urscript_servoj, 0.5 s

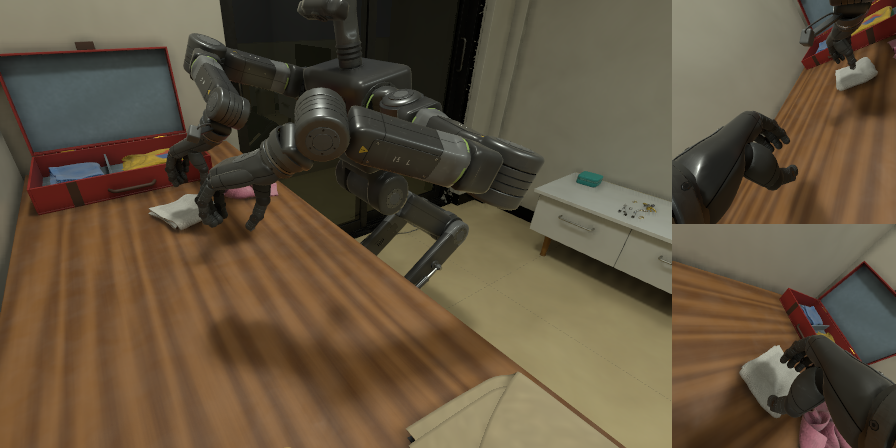R joints 119 2 -105 92 78 -107 131, 512 -8 111, 5 -11 -99, 67 -73 12, 54, tips 15 13 125, 21 81 125, 4 81 125, -13 82 122, -27 84 109. L joints 85 79 -57 102 112 -61 -25, 510 339 182, 17 -18 -97, -69 68 -25, 34, tips 15 -22 124, 21 -71 126, 4 -71 125, -13 -72 122, -28 -74 109. Torso joints 172. Base. Camera 650 858 471, -46 -73 -51, -84 54 0
servoj([2.0798, 0.0352, -1.8363, 1.6050, 1.3596, -1.8616, 2.2885]) # right
rq_move(112) # right
set_thumb([0.015, 0.013, 0.125]) # right
set_index([0.021, 0.081, 0.125]) # right
set_middle([0.004, 0.081, 0.125]) # right
set_ring([-0.013, 0.082, 0.122]) # right
set_little([-0.027, 0.084, 0.109]) # right
servoj([1.4862, 1.3819, -0.9950, 1.7742, 1.9463, -1.0655, -0.4388]) # left
rq_move(164) # left
set_thumb([0.015, -0.022, 0.124]) # left
set_index([0.021, -0.071, 0.126]) # left
set_middle([0.004, -0.071, 0.125]) # left
set_ring([-0.013, -0.072, 0.122]) # left
set_little([-0.028, -0.074, 0.109]) # left
set_torso([0.172])
set_base([0.000, 0.000, 0.0000])

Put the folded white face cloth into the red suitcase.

servoj([1.9471, -0.0658, -1.8419, 1.4389, 1.3586, -2.0010, 2.5213]) # right
set_thumb([0.015, 0.012, 0.125]) # right
set_index([0.021, 0.082, 0.125]) # right
servoj([1.5078, 1.4260, -0.9877, 1.7591, 1.8986, -1.1004, -0.3719]) # left
set_index([0.021, -0.072, 0.126]) # left
set_middle([0.004, -0.071, 0.126]) # left
set_ring([-0.012, -0.071, 0.122]) # left
set_little([-0.027, -0.074, 0.109]) # left
set_base([0.000, 0.000, -0.0001])
